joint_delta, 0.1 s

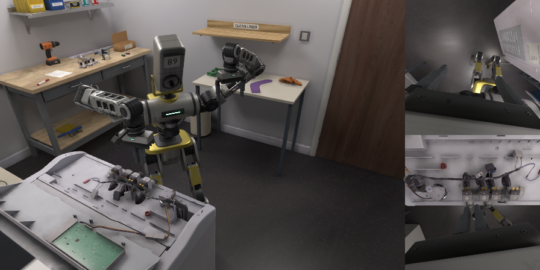R joints 140 31 -128 75 -49 95 -110, 482 -227 140, 0 0 -100, -63 -77 0, 11. L joints 162 54 -110 107 -37 115 -122, 259 240 226, 0 0 -100, 0 -100 0, 110. Torso joints 344. Base. Camera 1313 -297 726, -80 30 -52, 36 93 -2

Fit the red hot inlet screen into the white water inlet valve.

R452491511433475506550500 L500498501498500501500500 B500500500
